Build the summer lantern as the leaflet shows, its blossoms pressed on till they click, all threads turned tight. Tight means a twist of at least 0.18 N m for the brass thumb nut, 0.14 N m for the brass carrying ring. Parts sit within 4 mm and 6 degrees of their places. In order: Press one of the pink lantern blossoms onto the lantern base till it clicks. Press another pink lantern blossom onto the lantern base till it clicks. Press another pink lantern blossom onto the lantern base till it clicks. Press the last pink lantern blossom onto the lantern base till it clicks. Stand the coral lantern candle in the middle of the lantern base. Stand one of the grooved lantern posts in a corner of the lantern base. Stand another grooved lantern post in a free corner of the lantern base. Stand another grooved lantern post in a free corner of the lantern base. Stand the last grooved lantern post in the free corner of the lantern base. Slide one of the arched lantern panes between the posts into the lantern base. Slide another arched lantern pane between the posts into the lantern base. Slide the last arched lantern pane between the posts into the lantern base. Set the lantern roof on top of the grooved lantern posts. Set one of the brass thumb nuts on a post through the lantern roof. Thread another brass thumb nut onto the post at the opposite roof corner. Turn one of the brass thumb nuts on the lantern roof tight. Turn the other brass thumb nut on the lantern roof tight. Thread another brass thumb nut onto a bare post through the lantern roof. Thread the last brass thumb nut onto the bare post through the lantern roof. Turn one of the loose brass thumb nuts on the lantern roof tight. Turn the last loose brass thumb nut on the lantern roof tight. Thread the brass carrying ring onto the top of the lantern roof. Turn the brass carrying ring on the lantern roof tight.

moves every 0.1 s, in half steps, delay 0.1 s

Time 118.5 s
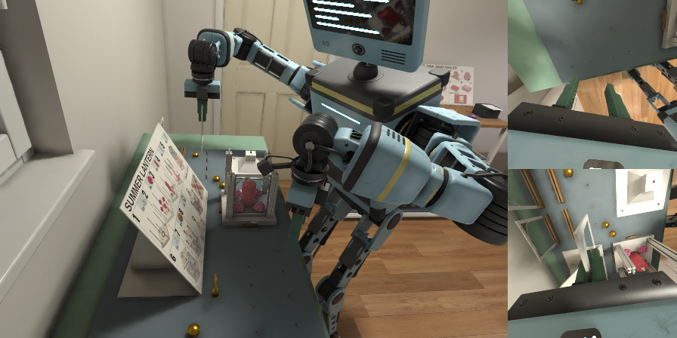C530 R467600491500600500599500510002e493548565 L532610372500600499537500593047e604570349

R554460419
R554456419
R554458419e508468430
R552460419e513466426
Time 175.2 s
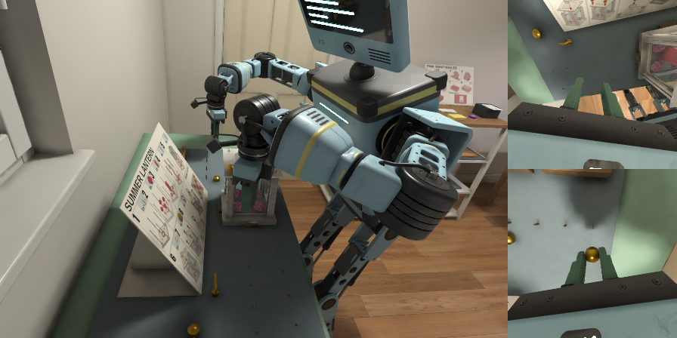C530 R475638540500600501464499593024e518573602 L506608390500600499526501596033e568568349

R555456423500508498500e475470472 L490492536500464500500
R555456423500508498500 L490492536500464500500
R555454423498508500500 L491492538500464500500
R553456423498508500500 L491492538500466500500
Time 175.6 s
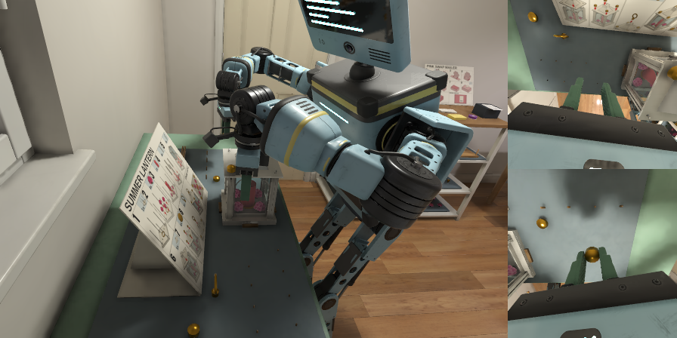C530 R485629525500600501469499595024e514568597 L504606397500600499502501600033e564566351

R553456423500508498500e466462449 L490492536502466500500
R555454423500508498500 L490492536502464500500
R555454423500508500500 L490492536500464500500e478482522
R556456425500508500500 L490492536500464500500
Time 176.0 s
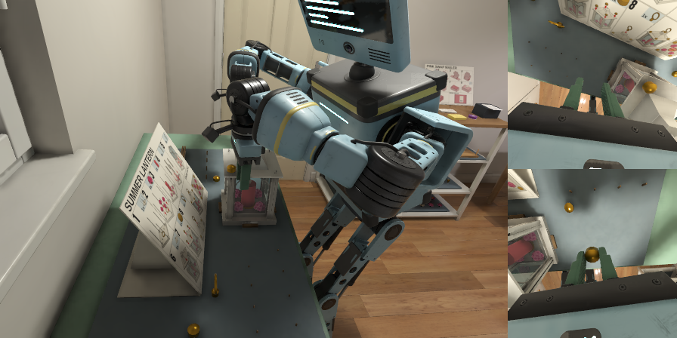C530 R499618506500600501476499597024e505558582 L501604407501600500472500596033e558563357

R554456425498508498500 L490492536500464500500
R553454423498508498500e482454424 L491492538500464500500e488496512
R553454423500508500500e487448419 L491492538500466502500e482488522
R553454423500508500500e493452414 L490492536500466500500
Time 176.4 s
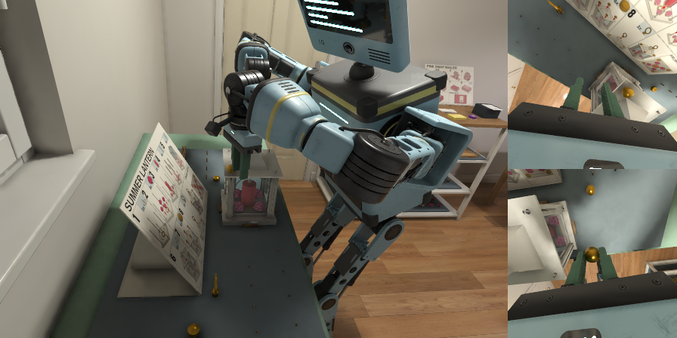C530 R509609491500600500481500598024e501551570 L499603414500600500450500587033e554561361

R554458425500508498500e497458417 L490490536500464500500
R552472430500508498500e500466421 L490492536500464500500
R546488437498506500500e504472430 L491492538500464500500
R526512463498504500500 L491492538500464500500
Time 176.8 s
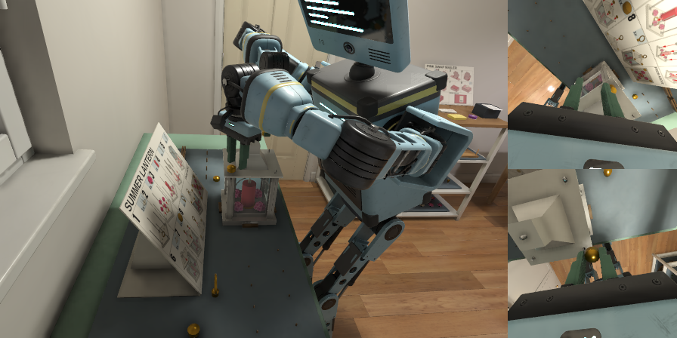C530 R521601475500600501487499599024e500541551 L497601422501600500428500570033e550558366

R508528486 L490492536500466502500
R500524500 L489492539500466502500
L489494539500464500500
L490504534500466500500
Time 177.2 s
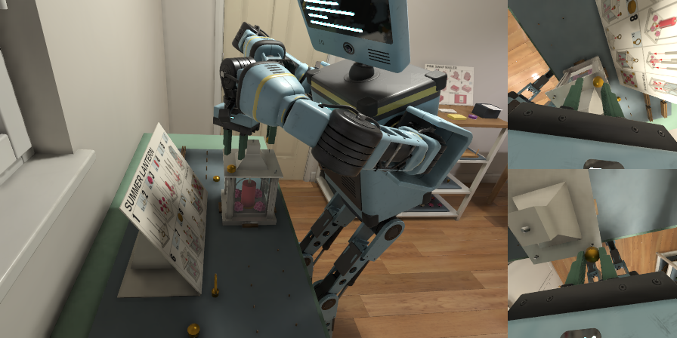C530 R523606472500600500488500599024e500541545 L495599430500600500412500548033e546556372

L493518530500470500500
L495532519500482500500
L497536507500492500500
L500524500
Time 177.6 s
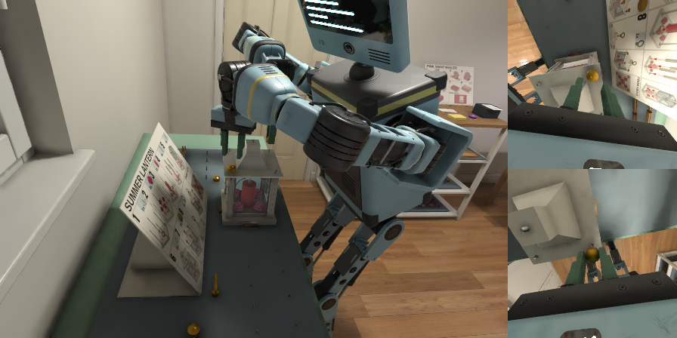C530 R523606472500600500488500599024e500541545 L494604436500600500405500531033e543557377

hold
hold
L500500502
hold
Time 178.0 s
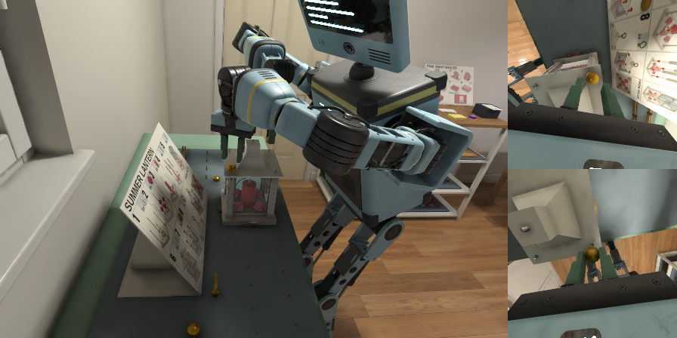C530 R523606472500600500488500599024e500541545 L494606436500600500405500531033e542558376

hold
R500512500 L500512498e502500498
R500524500 L500524498e501506496
R500526500 L500530498e499512496
